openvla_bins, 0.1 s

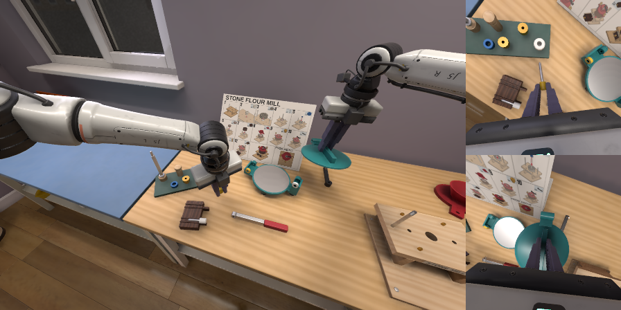R 310 -25 522, -2 70 72, 99 12 -8, 13. L -41 121 529, 0 59 81, 88 -38 28, 15. Base. Camera 519, 0 -74 -67

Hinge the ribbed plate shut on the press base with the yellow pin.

119 128 129 129 116 119 0 131 126 129 131 141 134 0 128 128 128
